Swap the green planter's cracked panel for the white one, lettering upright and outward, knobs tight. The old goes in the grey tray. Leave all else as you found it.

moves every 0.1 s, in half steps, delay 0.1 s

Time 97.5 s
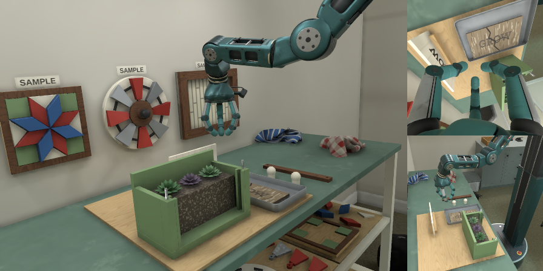C512 R508542475501598481503481402031t500474651i520512651m480512651e565485431

R415440555520426506500
R419456553520424510500
R443488539516434510500
R472518522510452508500
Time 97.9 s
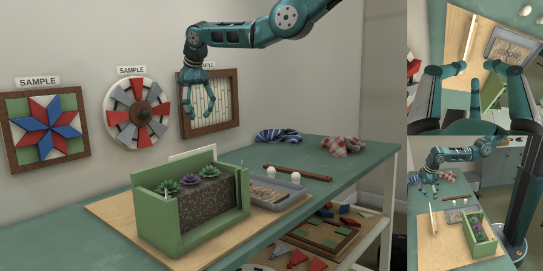C512 R490531487503600497555496417038t500472652i524514652m476514652e554472437

R490522508506476506500
hold
R502502500500500502500
R500502500
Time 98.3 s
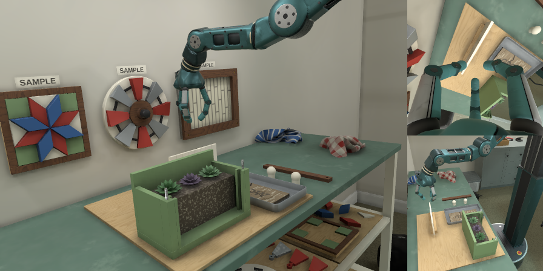C512 R488534488500600501568500427038t500472652i524514652m476514652e554471439

R500502500
hold
R500510500e500510500
R500524500e500526500
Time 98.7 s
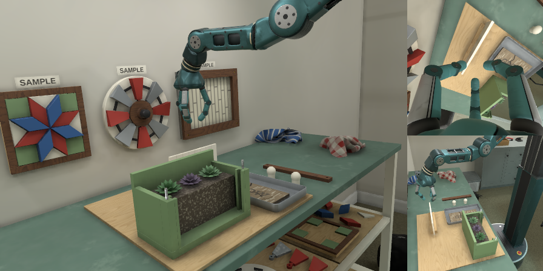C512 R488534489500600500568500427038t500472652i524514652m476514652e555471439

R500540500e500540500
R500550500e500544500
R500554500e500542500
R500548500e500540500
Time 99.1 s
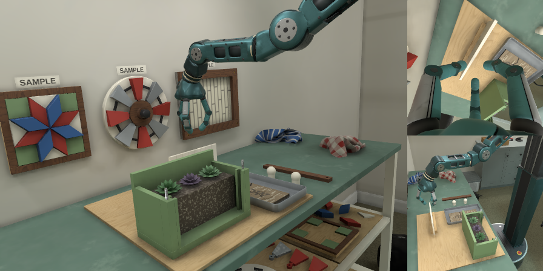C512 R488544488500600500568500427038t500472652i524514652m476514652e555479439

R500540500e500540500
R500534500e500542500
R500524500e502540500
hold
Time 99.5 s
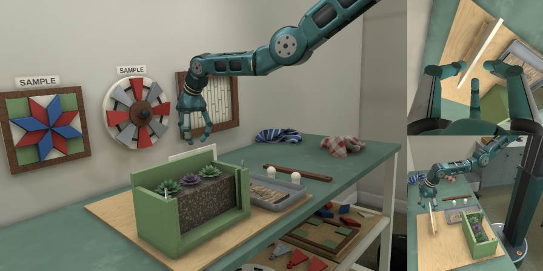C512 R488553488500600500568500427038t500472652i524514652m476514652e554487439

hold
hold
hold
hold
